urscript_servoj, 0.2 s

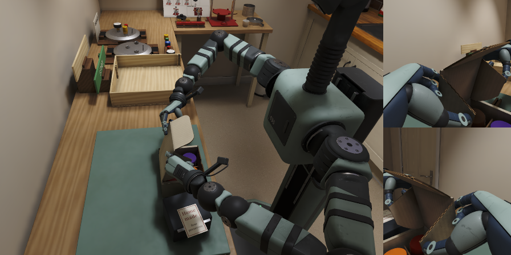R joints 106 63 60 121 -1 -8 -43, 463 -64 1034, -13 80 -58, 87 37 33, 40, tips 13 4 104, 13 76 105, 5 36 62, -8 34 56. L joints 93 65 78 121 7 -7 -46, 464 63 1033, -12 -80 -59, -87 37 -33, 39, tips 14 -5 104, 13 -76 105, 5 -37 62, -9 -34 55. Torso joints 719. Base. Camera 534 580 1619, -15 -74 -66, -99 16 5
servoj([1.8553, 1.1014, 1.0441, 2.1082, -0.0247, -0.1378, -0.7585]) # right
rq_move(130) # right
set_thumb([0.013, 0.004, 0.104]) # right
set_index([0.013, 0.076, 0.105]) # right
set_middle([0.005, 0.036, 0.062]) # right
set_ring([-0.008, 0.034, 0.056]) # right
servoj([1.6203, 1.1364, 1.3576, 2.1123, 0.1274, -0.1180, -0.8066]) # left
rq_move(133) # left
set_thumb([0.014, -0.005, 0.104]) # left
set_index([0.013, -0.076, 0.105]) # left
set_middle([0.005, -0.037, 0.062]) # left
set_ring([-0.009, -0.034, 0.055]) # left
set_torso([0.719])
set_base([0.000, 0.000, 0.0000])

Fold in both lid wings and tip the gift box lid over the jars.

servoj([1.8111, 1.1306, 1.0171, 2.1605, -0.0932, -0.0884, -0.8945]) # right
rq_move(138) # right
set_thumb([0.012, 0.005, 0.105]) # right
set_index([0.013, 0.073, 0.105]) # right
set_ring([-0.008, 0.033, 0.056]) # right
servoj([1.5662, 1.1709, 1.3285, 2.1676, 0.0391, -0.0732, -0.9387]) # left
rq_move(138) # left
set_thumb([0.013, -0.006, 0.104]) # left
set_index([0.013, -0.075, 0.105]) # left
set_middle([0.005, -0.037, 0.063]) # left
set_base([0.000, 0.000, -0.0001])
